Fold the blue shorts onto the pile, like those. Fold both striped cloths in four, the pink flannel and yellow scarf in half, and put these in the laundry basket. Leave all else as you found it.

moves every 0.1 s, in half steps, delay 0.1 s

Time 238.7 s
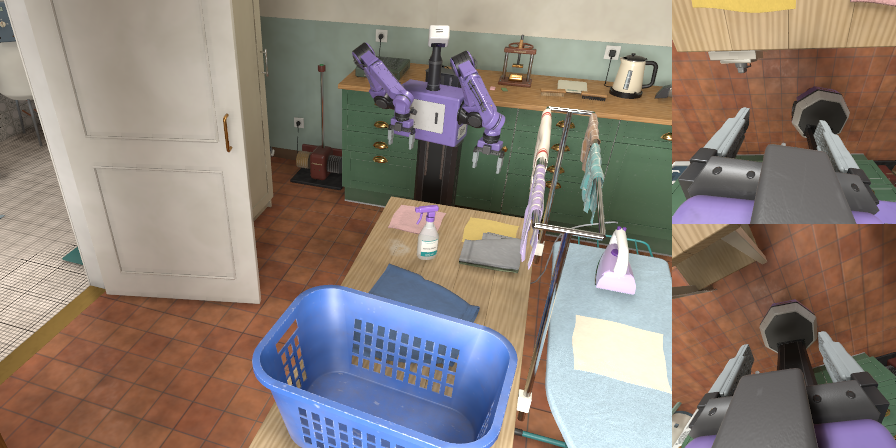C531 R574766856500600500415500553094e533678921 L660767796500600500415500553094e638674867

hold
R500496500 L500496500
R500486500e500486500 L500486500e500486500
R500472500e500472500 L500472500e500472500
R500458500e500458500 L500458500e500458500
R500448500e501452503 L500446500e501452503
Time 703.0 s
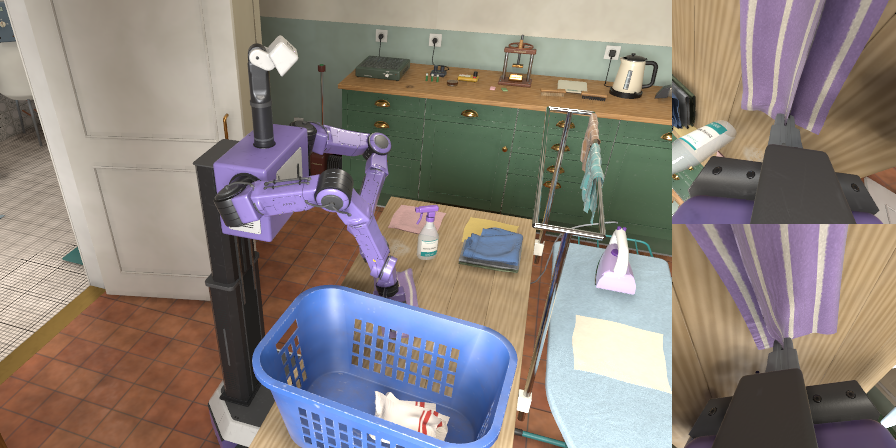C531 R544800582520596482598480500002e499672577 L544800659547588508412547499002e536712727

R487518500498500495500 L489518499499500493500
R496506500 L496508500
hold
hold
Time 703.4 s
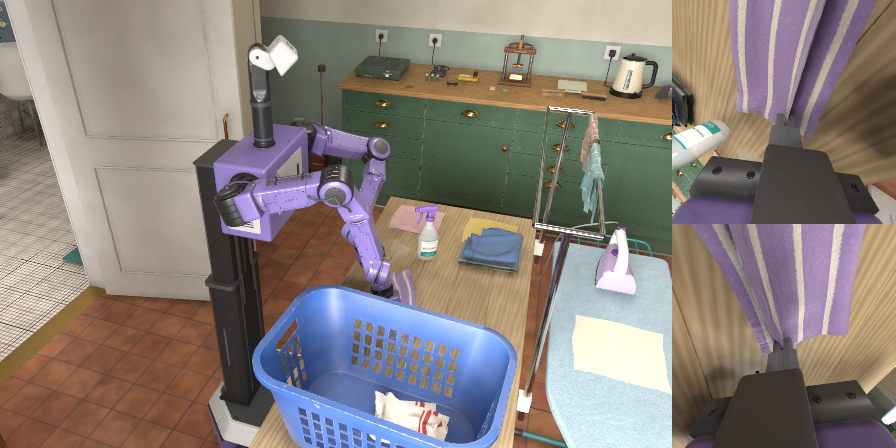C531 R543802582523596481597477501002e500672582 L542802659550586507413550499002e535714726

hold
hold
hold
R496502498499500502510 L498498499501500498510
R494502499500500500517 L496498500501500498515
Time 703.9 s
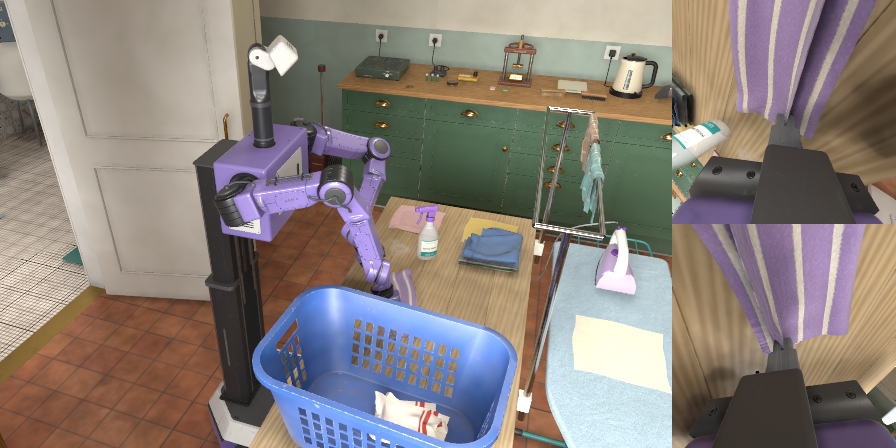C531 R543802582522596481597477501005e500672582 L542802659550587507413550499002e535714725

R492500498500500500500 L491496500
R489496499500500500505 L489494499500500500506
R485490500e496488498 L484486501
R480484500500500500503e493480492 L479480502500500500504
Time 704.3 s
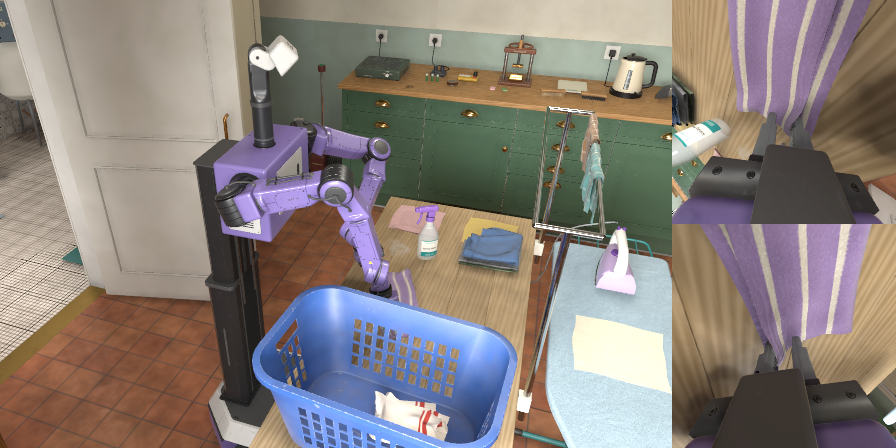C531 R541802582522596481597478501024e499671583 L541802659550586507414550499023e536714725

R476472500e488468492 L471472500
R476462500500500500503 L470466499500502500503
R478462501502506501500 L475464497501508503500
R478468505505514503503 L485470495503514508503
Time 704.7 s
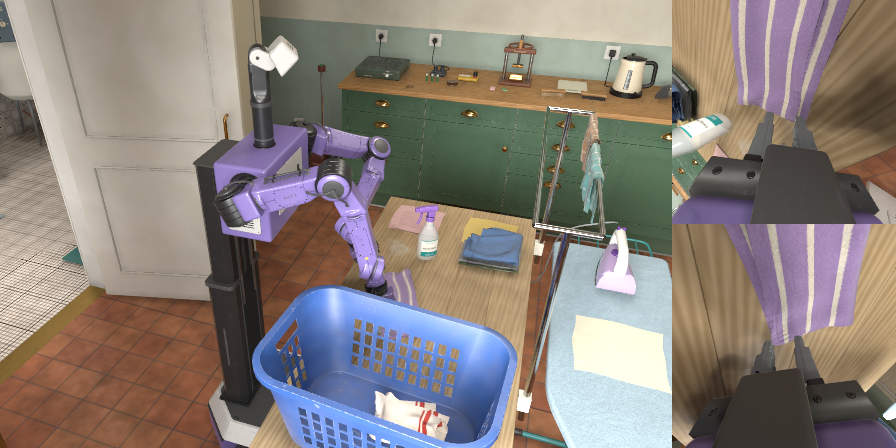C531 R537797582522596481597477500030e497664582 L536796659550586507413550500030e536712726

R482476511508524506500 L496476489503524512500
R486480516510528507503 L507478485504530515503e500476520
R490482517512532508500 L515478483503534517500e498474523
R492482523513534506503 L520480481505534518503e499476522
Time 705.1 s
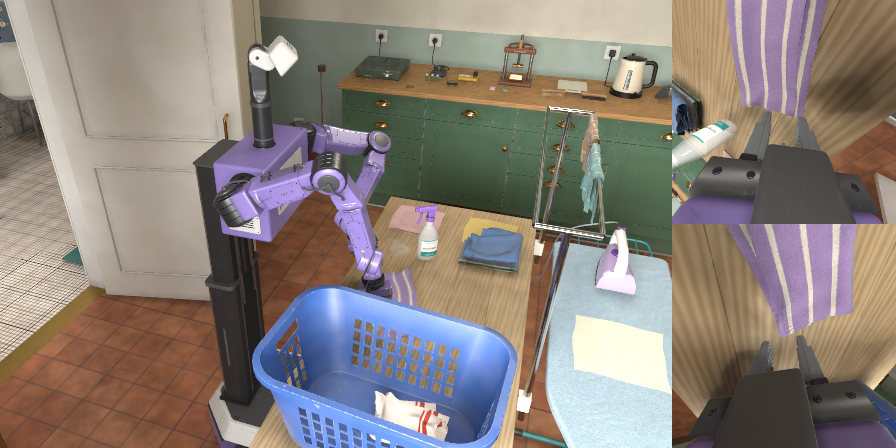C531 R533792584517597483597481485036e495661578 L535791657544590501411543515036e536707730

R492484527513534506500 L524482480504536520500e499474517
R495486531512534508504 L530484478502536519504
R498486534512536508500 L534484478502538519500
R499488535512536508503 L535486477503538517503
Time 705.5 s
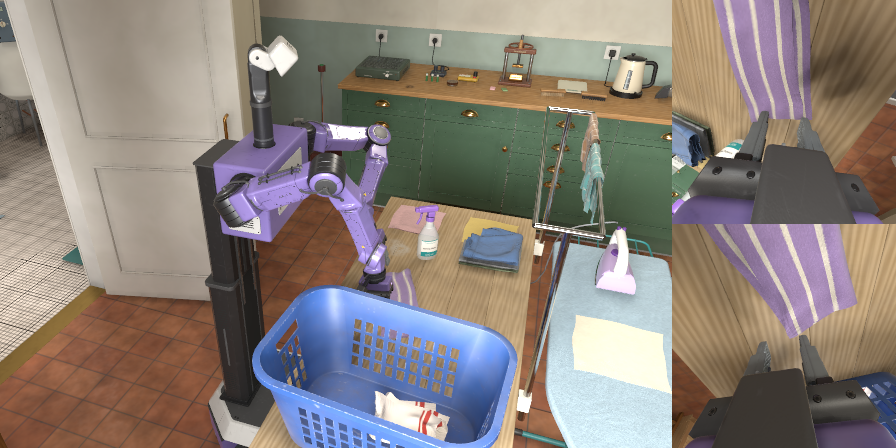C531 R532789589509599488592487462043e494661574 L540788653532595495412532536043e536703732

R499490535513536506500 L537486473505538518500
R498492537513534506504 L537488473505538518504
R498494537513534506500 L535492472504538520500
R499496535513536506500 L533494471503538517500e506502483
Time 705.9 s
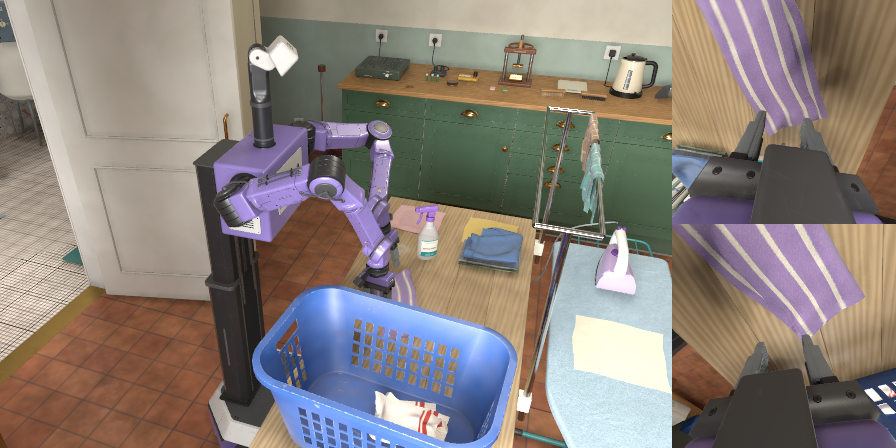C531 R532787595504600494582493443050e494661573 L546786649521598492420522555050e537700731

R499498535509538504500 L531498470503538512500
R498500534505538503504 L527500471505538509504
R498502534504538502500 L527502471506538505500
R498504532502538501500 L526504468505538503500
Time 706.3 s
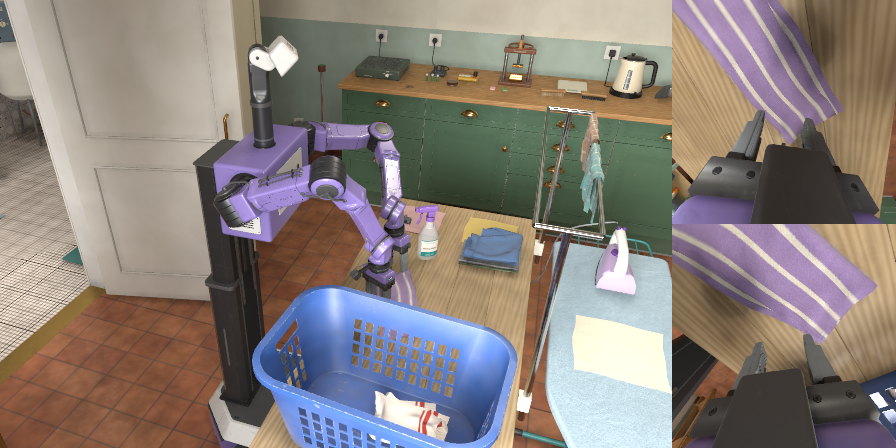C531 R532787602500600499566499425054e494662574 L552785644509599491434513574054e538700726

R500504533500536500500 L527506466505538503500
R500506533500536500503 L526508463505538503503e506516454
R499508535500536500500e506504534 L525510465505536503500
R500510533500536500500 L523512464505534503500
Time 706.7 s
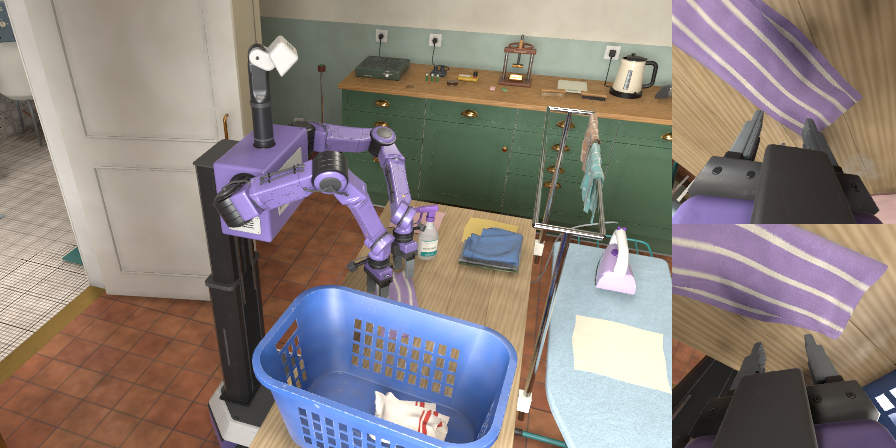C531 R532788609500600500544500410057e496662583 L557787637504600494457508590057e540703716

R502510534500534500500 L526512463506534501500
R502512534500532500504 L524514463506534501504
R502514534500532500500e506512529 L524514463505534503500
R502514534500532500500e506516520 L524514463504532502500
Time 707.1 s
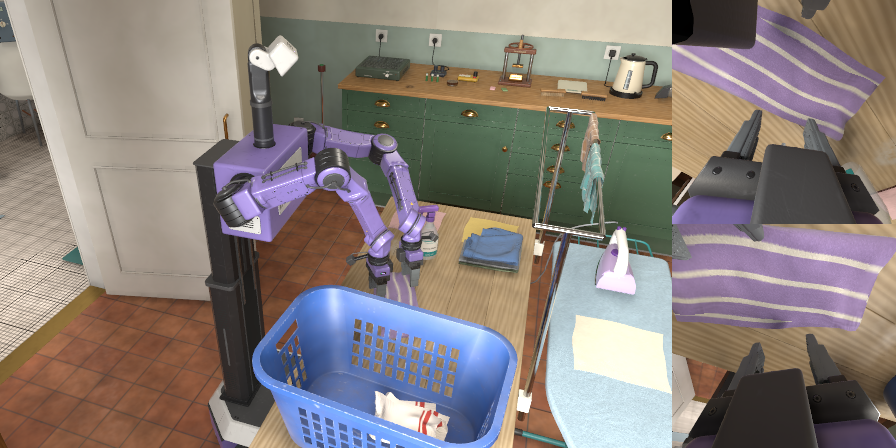C531 R532790615500600500523500403061e497664590 L562789630502600497478503597061e540705706

R502514534500532500500e507518514 L525516461504532502500
R501514531501530498500e507518514 L521518464504530500500
R501510522501520498500 L514512474503520499500
hold
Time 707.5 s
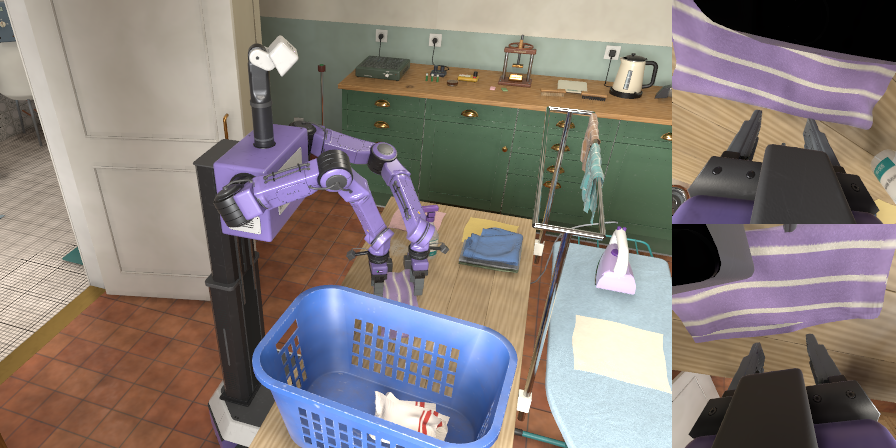C531 R532793621500600500502500400061e498667593 L566792623500600500498500600061e539709696

R501500503
hold
hold
hold
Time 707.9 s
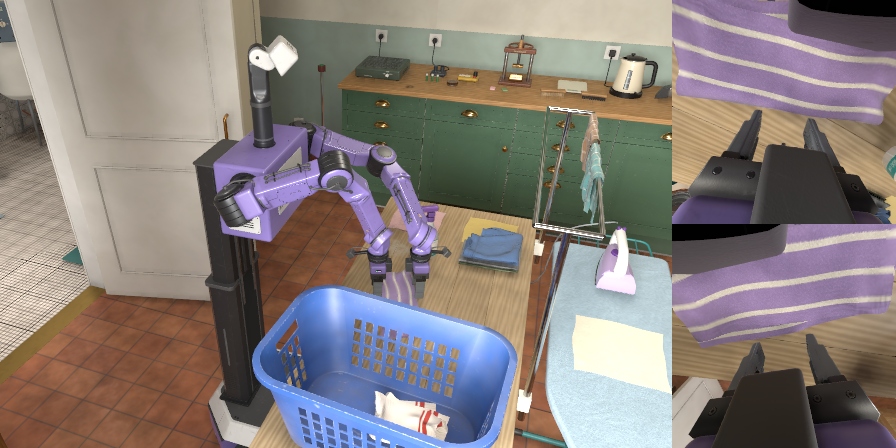C531 R532793622500600500501500400061e498667593 L567793622500600500500500600061e539709696

hold
hold
R501498498
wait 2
L500500500
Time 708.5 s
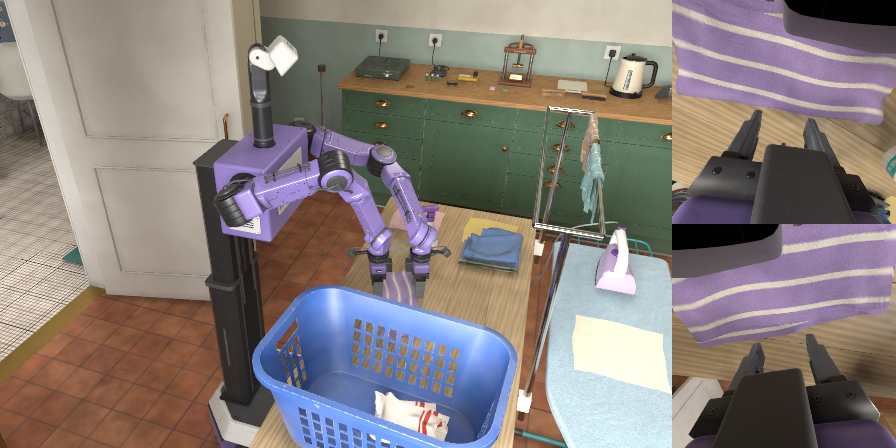C531 R533793622500600500501500400061e498667593 L567793622500600500499500600061e539709696

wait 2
R498518499500498500500e506518492 L498518504
R499536497500496500500e511536485 L496536505502498501500
R497552497500492500500e515550483 L494550504
R498552495500492500500e514550484 L497550503500498500500
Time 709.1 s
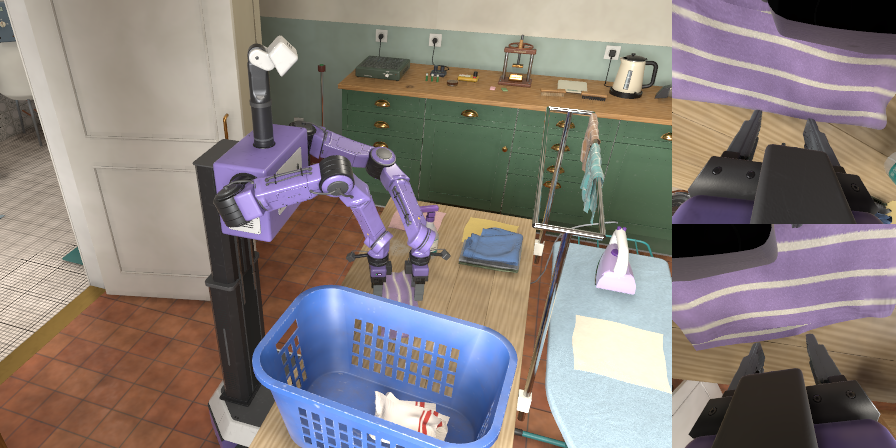C531 R532797621500600500503500400061e499670591 L566797623500600500499500600061e538710695

R499542497500494500500e510542487 L497542503
R498530499e507532490 L498530504
R500518500e502518490 L499518502500498500500
R500508500e502514490
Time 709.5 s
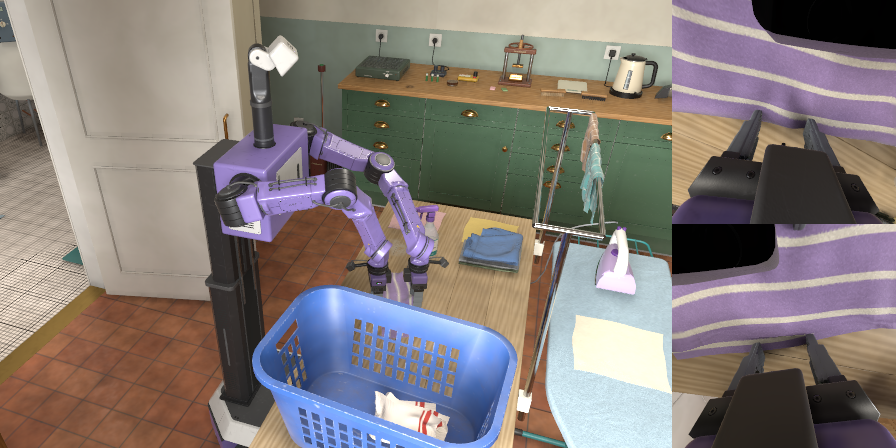C531 R532805621500600500506500400061e502679588 L566804623500600500498500600061e536715694

L498504499
hold
L500502500
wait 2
R500502500502500501490 L500502500500500500490
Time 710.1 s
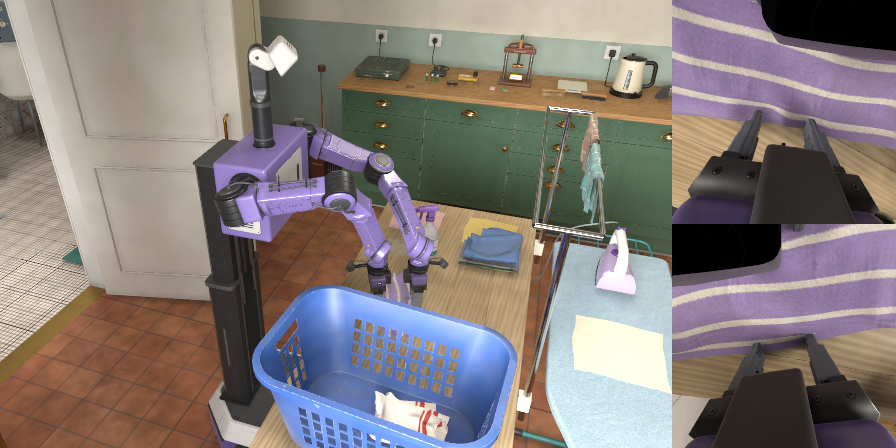C531 R532805621500600499506499400061e502679587 L566805623500600500497500600061e536715693

R500502500502500501490 L500502500500500500490
R500502500502500501490
R499502502502500501503 L502500501500500500503
R499502502500500500494 L502500501500500500494
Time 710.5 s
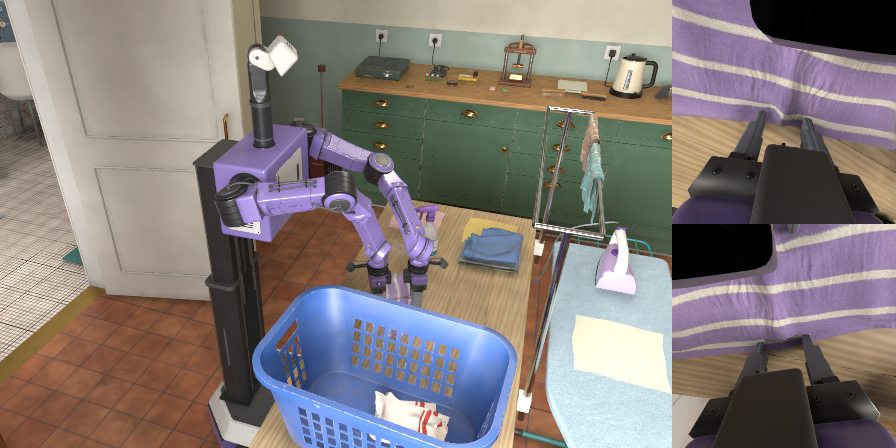C531 R532805621500600500506500400051e502679587 L566805623500600500497500600051e536715693

R500504500500500500490 L500500500500500500490
hold
L500502500500500500503
R499502502502500501493 L501502498500500500493
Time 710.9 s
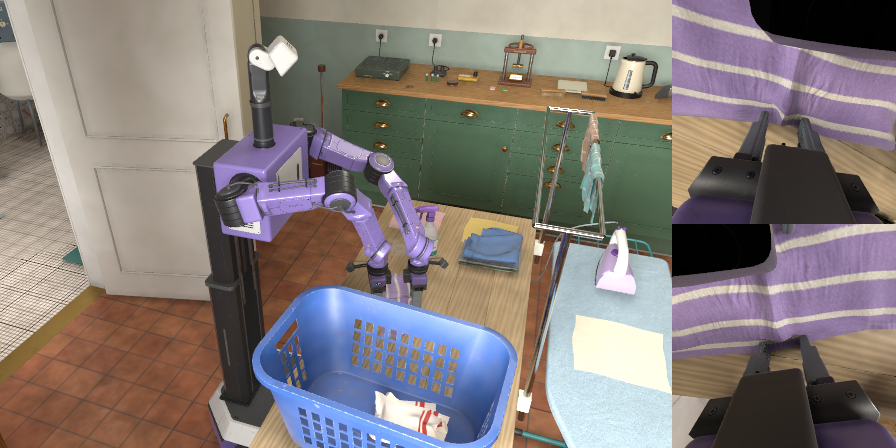C531 R532805621501600499506499400044e502679587 L566805623500600500497500600044e536715694

L501502498500500500490
hold
hold
R499502502502500501490 L502500501500500500491
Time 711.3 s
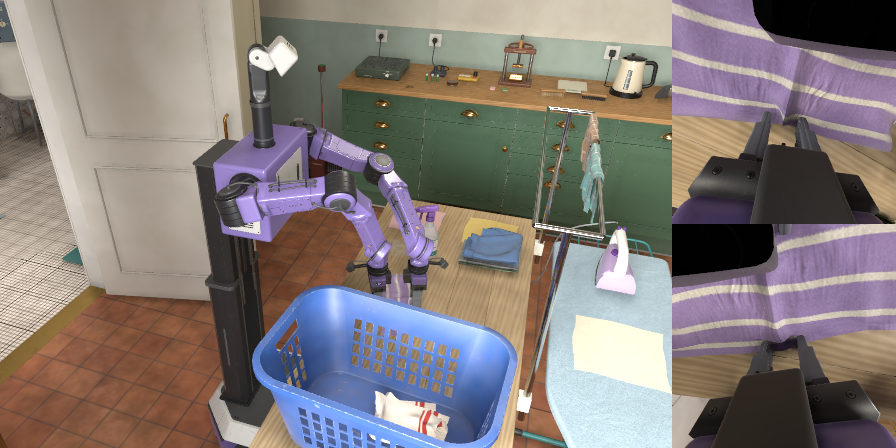C531 R532805621501600500506500400037e502679587 L566805623500600500497500600037e536715693

R499502502502500501490
R499504502502500501494 L502502501500500500493
L500502500
R499502502500500500490 L500502500500500500492
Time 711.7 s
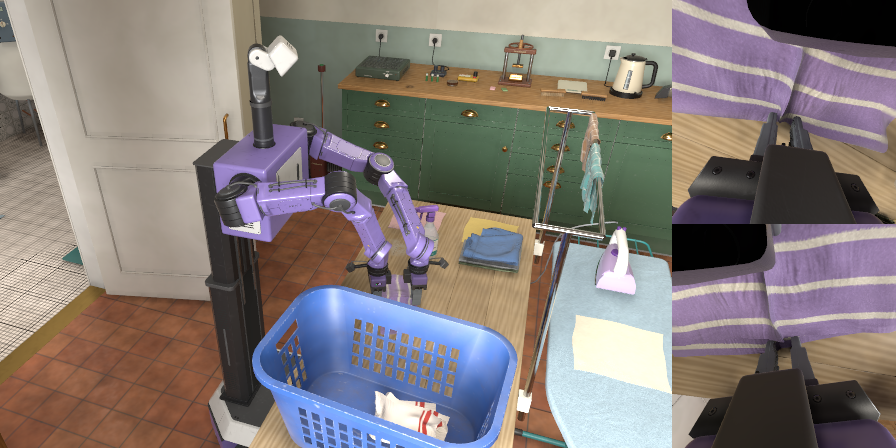C531 R532805621501600500506500400021e502679587 L566805623500600500497500600022e536715693

R499504502499500502490
R499504502499500502503
hold
R500502500502500501500 L500502500
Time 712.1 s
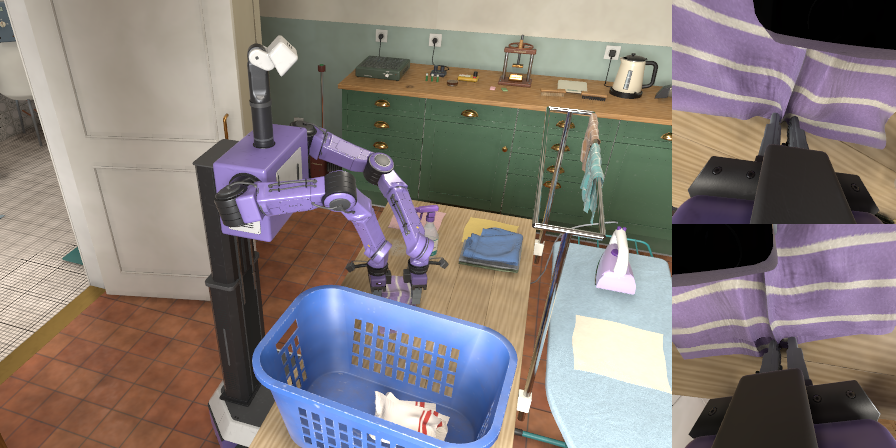C531 R532805621500600499506499400015e502679587 L566805623500600500497500600014e536715693

R500502500502500501492 L500502500500500500494
R500504500502500501492
L500502500500500500503
R499504502500500500505
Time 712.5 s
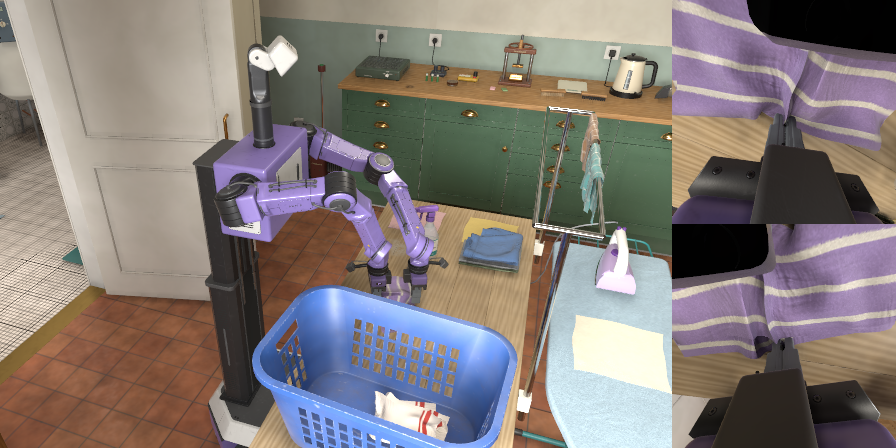C531 R532805621500600500506500400004e502679587 L566805623500600500497500600006e536715693

R499504502500500500495 L500502500500500500495
hold
hold
hold
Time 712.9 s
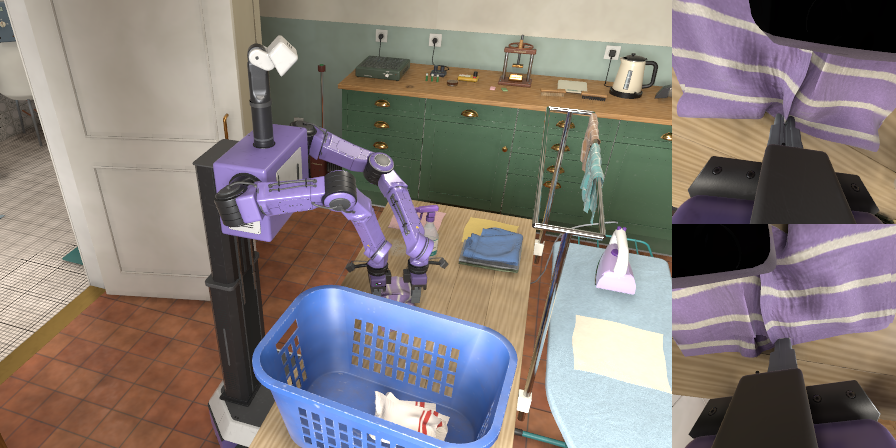C531 R532805621501600500506500400000e502679588 L566805623500600500497500600003e536715693

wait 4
R497494501501498503510
R496486500501498503524
R495476502
R495468506500500500523
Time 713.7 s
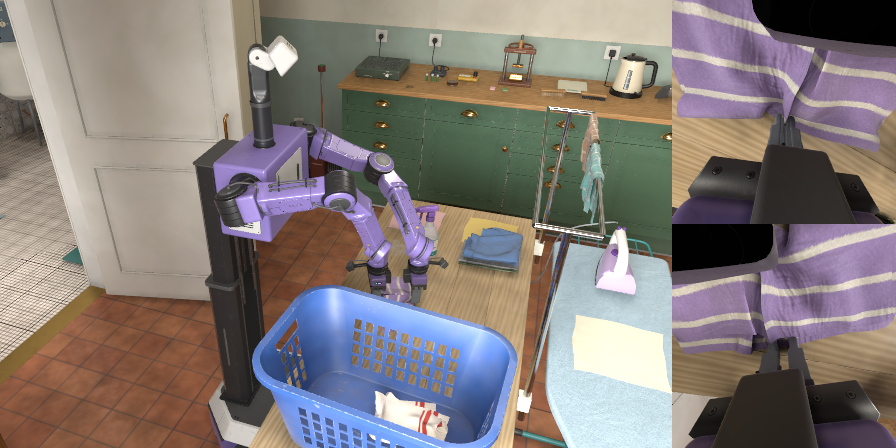C531 R532803621500600500506500400024e501677587 L566805623500600500497500600003e536715693

R498466514
R503466521500500500513
R505472527
R506478525
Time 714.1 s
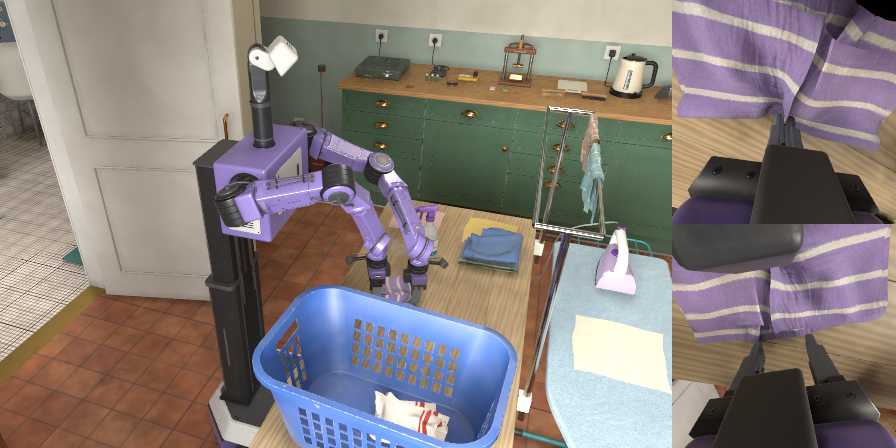C531 R532797624500600500506500400060e500673588 L566805623500600500497500600003e536715693

R504488515
hold
hold
hold
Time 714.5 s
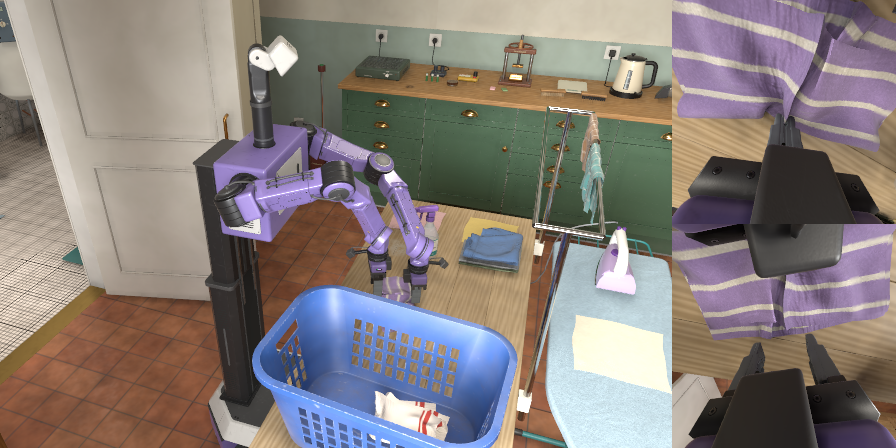C531 R532795626500600500506500400060e500672589 L566805623500600500497500600003e536715693

R511508490501504494497
R519516482500506487496e501502503
R520522481500508480500e501502512
R515526487499508482500e502506521
R509530495501506487500e503514517
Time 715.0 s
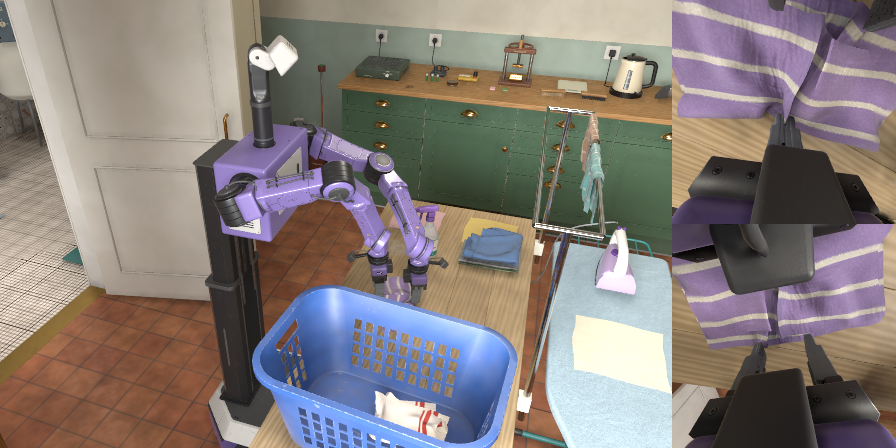C531 R535798624508600500502500400056e500672591 L566805623500600500497500600003e536715693

R504532500e506528501
R502524510501500498500e507528494
R501514518e505524498
R500508520e504520500
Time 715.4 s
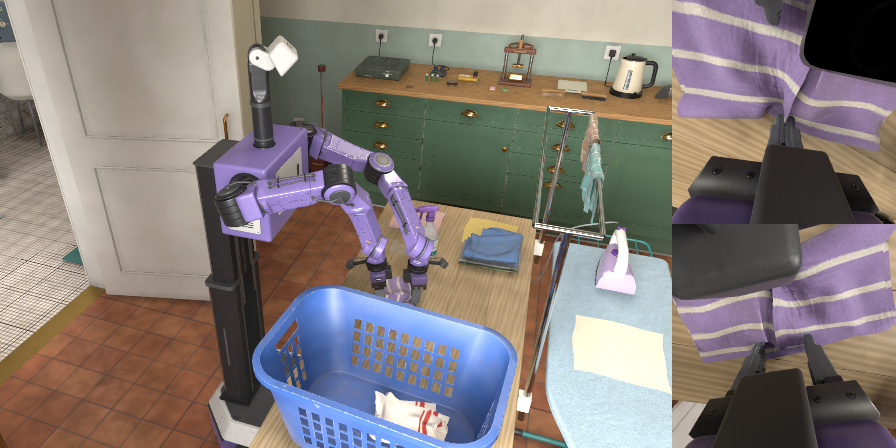C531 R536803624512599500501500400056e501677591 L566805623500600500497500600003e536715693

R501506518e503518497
R500508509e503516497
R500510504e503514495
R500508500e502510496
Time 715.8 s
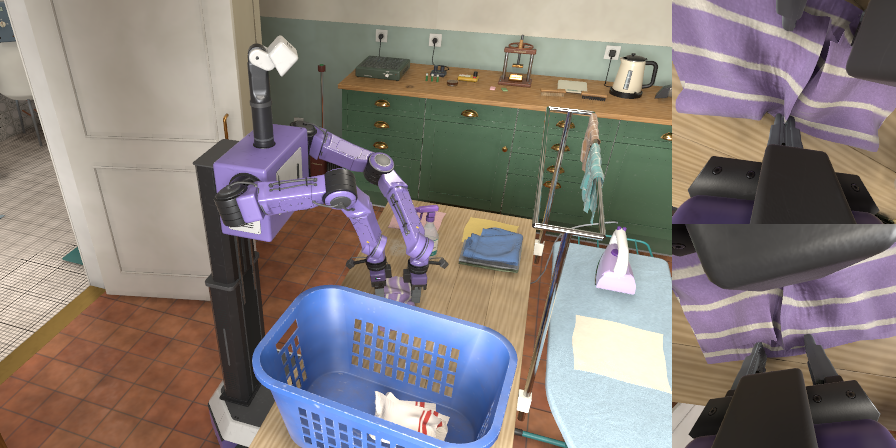C531 R536804627512599500501500400056e502680590 L566805623500600500497500600003e536715693

Re501506494
hold
hold
hold
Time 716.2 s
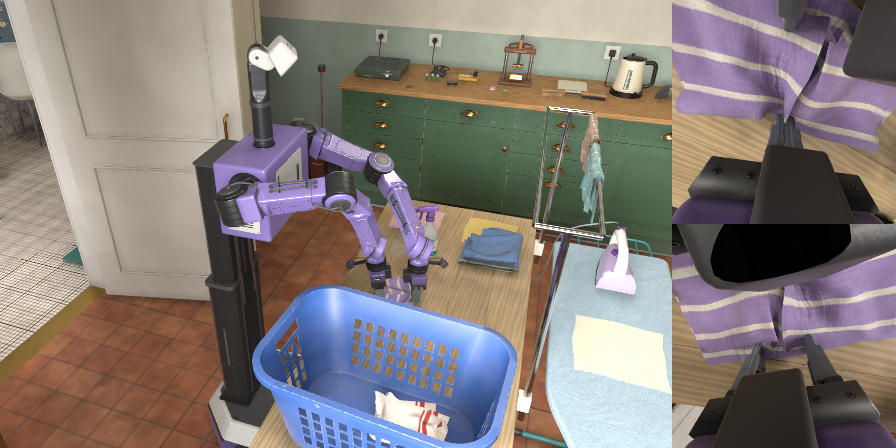C531 R536804627512599500501500400056e502680589 L566805623500600500497500600003e536715693

R500490500e499496488
R499478497500500500497e498494475
R500478491
R498486479500500500496
